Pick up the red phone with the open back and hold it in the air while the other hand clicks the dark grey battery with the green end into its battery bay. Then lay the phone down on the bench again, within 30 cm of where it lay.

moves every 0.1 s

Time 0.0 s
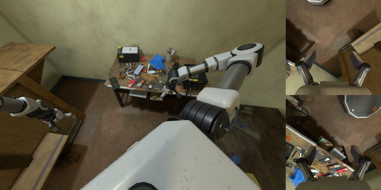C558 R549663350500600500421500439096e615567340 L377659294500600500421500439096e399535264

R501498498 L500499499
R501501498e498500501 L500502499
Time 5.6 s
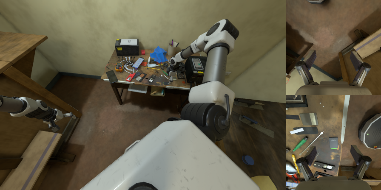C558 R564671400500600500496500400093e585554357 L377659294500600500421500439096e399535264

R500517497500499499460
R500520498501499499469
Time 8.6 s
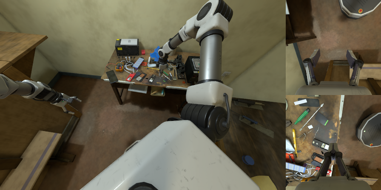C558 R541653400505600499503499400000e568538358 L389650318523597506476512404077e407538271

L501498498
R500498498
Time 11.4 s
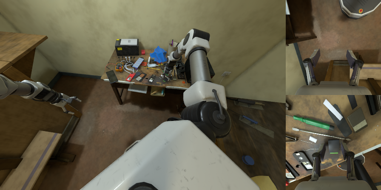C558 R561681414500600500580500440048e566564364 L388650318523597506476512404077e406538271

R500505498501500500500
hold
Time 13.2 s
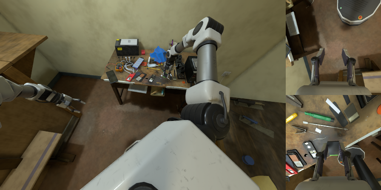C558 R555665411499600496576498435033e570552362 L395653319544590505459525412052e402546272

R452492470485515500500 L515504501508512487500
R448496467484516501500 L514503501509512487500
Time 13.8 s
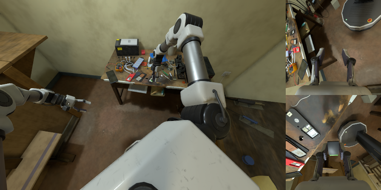C558 R526662393495595468553476419033e548549363 L405655320567574507449552432052e400556272

R447498465484513501500 L512500501513509487500
R447498464484513501500 L512501501514509487500
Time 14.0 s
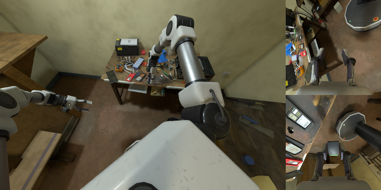C558 R516662387492591459546467417033e540550363 L407655321573568508449562440052e399560272

R447497464483512501500 L512500501514508488500
R448497464483512501500 L512499501515508488500
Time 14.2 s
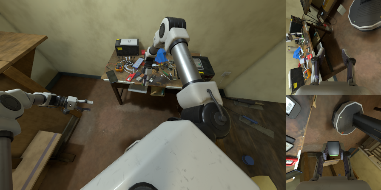C558 R506662380489586450539458418033e533552362 L410655322579561510451571449052e398564272

R448497463483511501500 L511498501516507488500
R448496462483511501500 L510498501517506488500
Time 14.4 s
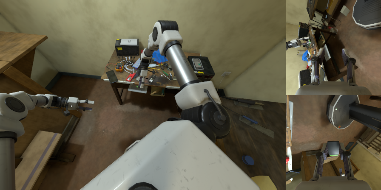C558 R496661373485580442533449420033e525554361 L412655322584553511455580460052e397567272

R448496461482510501500 L510498501517506489500
R449495462482509501500 L510499500517505489500
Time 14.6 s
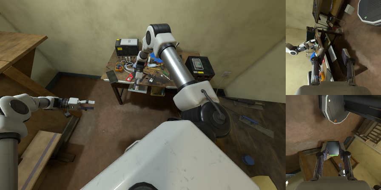C558 R486660366481573435528440425033e518557359 L414655323588545514460587472052e397571272

R450495462482509501500 L509498500517505490500
R450495461481508500500 L509498500518504490500
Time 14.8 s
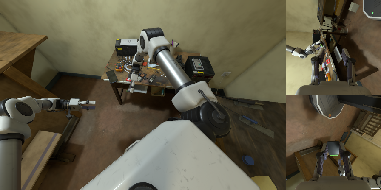C558 R477660359478565428523432431033e512560357 L416655323592537515465592484052e397575272

R450494460481508500500 L508497501519503490500
R451494460480507500500 L508497500519502490500
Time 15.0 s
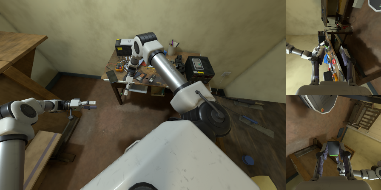C558 R467659351475556421520423439033e505564354 L417654324594529517471596497052e397578272

R452493460480507500500 L507497500519502490500
R452493459479506500500 L508497499519501491500
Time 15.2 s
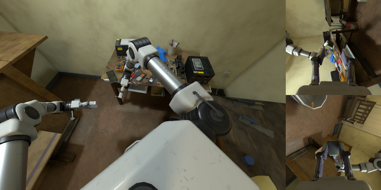C558 R458657344472546416517416449033e499568351 L419654324596521519477597510052e397582272

R456493461480505500500 L511498500517501492500
R463493466483504501500 L516499500514500494500
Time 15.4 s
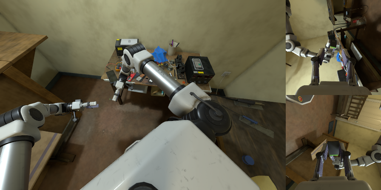C558 R449656336470535411514410460033e494573347 L420654324597513521482596522052e398585272

R474494476488503501500 L520500501509500496500
R486496486493502501500 L523501502504500498500
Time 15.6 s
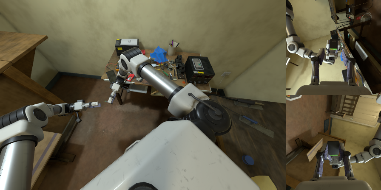C558 R443655331468527409514406467033e491576344 L424654325597509521485595529052e399586273

R495498493 L520501501501500499500
R499499497499501500500 L512500501
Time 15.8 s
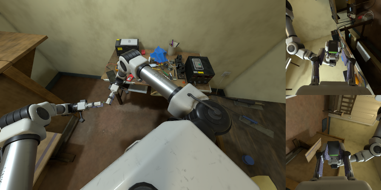C558 R442655330467524409514406470033e490577344 L428654325597508521486594530052e401586274

L505499499
hold
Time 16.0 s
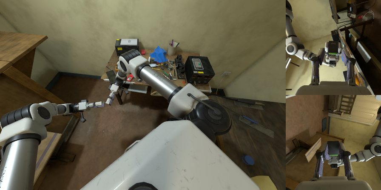C558 R441655329467524409514406470033e489577343 L429654325597507521486595529052e401586274

hold
hold
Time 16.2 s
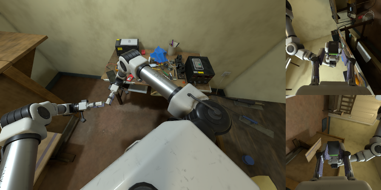C558 R441655329467524409514406470033e489577344 L429654325597507521486595529052e402586274

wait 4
R502500500 L501498498
hold
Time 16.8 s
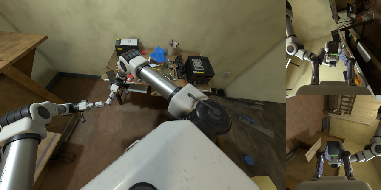C558 R441655330467524409514406470033e490577344 L429654325597507521486595529052e402586275

hold
hold
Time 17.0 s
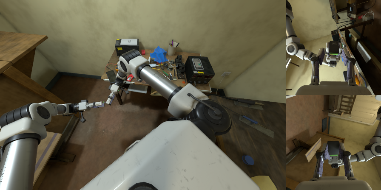C558 R442655330467524409514406470033e490577344 L429654325597508521486595529052e401585274

L505500498501500500496
L509501498501500500494
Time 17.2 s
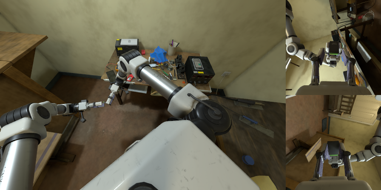C558 R442655330467524409514406470033e490577344 L430654325597507521486594530049e402585275

L510501498
L508500499
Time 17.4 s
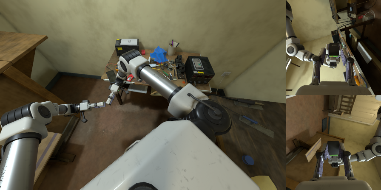C558 R442655330467524409514406470033e490577344 L432655325597507521486594530046e403585275

hold
hold
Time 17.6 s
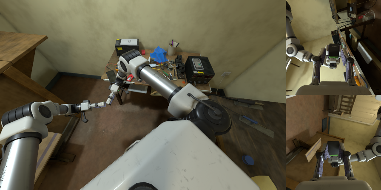C558 R442655330467524409514406470033e490577344 L433655325597507521486594530046e403585276

hold
L501499499500500500460
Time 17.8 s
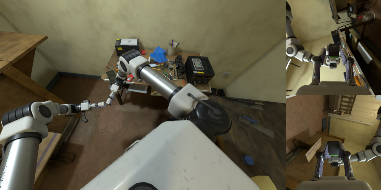C558 R442655330467524409514406470033e490577344 L433655325597507521486594530046e403585276

R501499499 L501499499500500500460
L501499499500500500460
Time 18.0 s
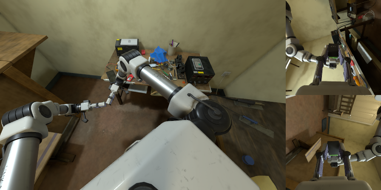C558 R442655330467524409514406470033e490577344 L433655325597508522486594530033e403585276

L501498498500500500467
hold
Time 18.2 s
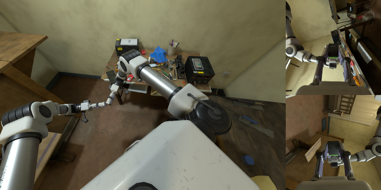C558 R442655330467524409514406471033e490577344 L433655325597508522486594530033e403585276

hold
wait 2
R500500500500501500515
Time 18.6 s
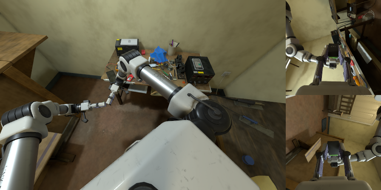C558 R442655330467524409514406471033e490577344 L433655325597508522486594530033e403584276

hold
hold
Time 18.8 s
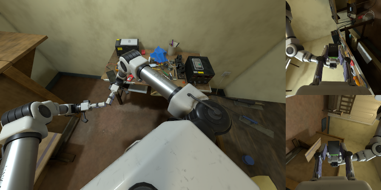C558 R442655330467523409514405471048e490578344 L433655325597508522486594530033e403584276

hold
R504499500
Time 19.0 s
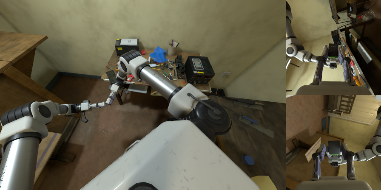C558 R442655330467523409514405471048e490578344 L433655325597508522486594530033e403584276

R508498504
R514498509501500497500
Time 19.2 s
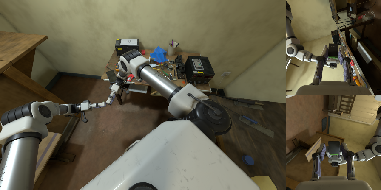C558 R443655331466524409514405470048e491577345 L433655325597508521486594530033e403584276

R520499515501499493500
R523501519503499485500 L501498500499500500500
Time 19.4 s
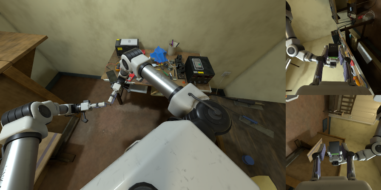C558 R446655333468526409510405470048e493576346 L433655325597508522486594530033e403584276

R521503521506500475500 L501498502497500501500
R516504521509502467505 L501495506490500501500
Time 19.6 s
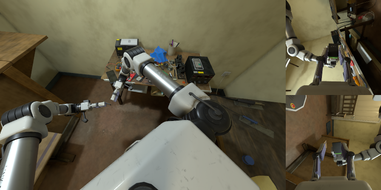C558 R450656338472533410496406467048e495574348 L433654325597508521486595528033e403584276

R514506521511504463500 L501492511480499501500
R514506523513506463508 L501490516472497502500
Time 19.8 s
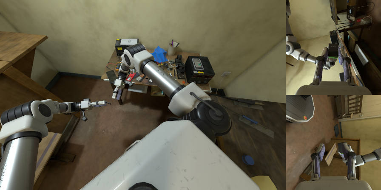C558 R453657342479545413473412461053e495572348 L433653327597511520485598517033e404583276

R515506525515507463500 L502488520467496503500
R514505528517510464503 L503486522465494503500
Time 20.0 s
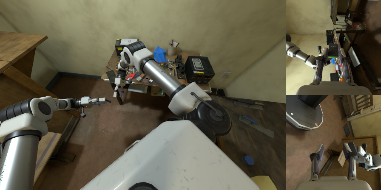C558 R456658348488557419450426455056e495569348 L433651332597517520484598494033e406580278

R514505529518512466500 L503486522465492503500
R513505531520514469503 L502485523466490503500
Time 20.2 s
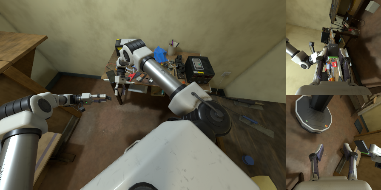C558 R459659353497568427431445452060e495567347 L433649336595524519483594470033e408577279

R513505533522515471500 L502485522466489503500
R512505535524516473503 L502484522466488503500
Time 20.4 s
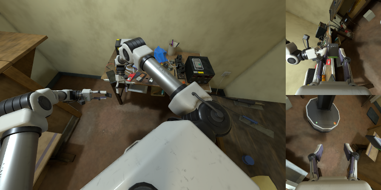C558 R461661360504578437417467454063e494565347 L434646341593530519484583447033e410574280

R511505536526518476500 L502484522466486503500
R510504539528520479503 L502483523467484502500
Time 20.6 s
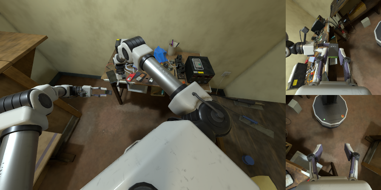C558 R463662368511586450409489461066e494563346 L434643346591537520488568428033e412571281

R509504540529521482500 L502483523468483502500
R507503541530522486503 L502482523469482502500
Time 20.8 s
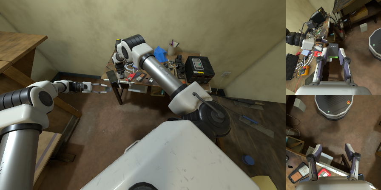C558 R465663376516592465404507474069e494562346 L434640351588542521496551414033e414569282

R505503542531523489500 L502482523469480501500
R504502543532523493500 L503481523471478500500
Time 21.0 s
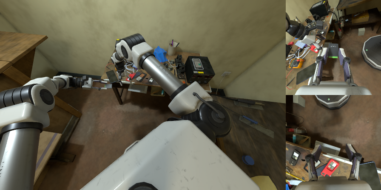C558 R466664384519596481402518492072e493561346 L434636355585548522507531405033e416566283

R502501544532524497500 L503481523472477500500
R500500543531523502500 L502482519475479500500
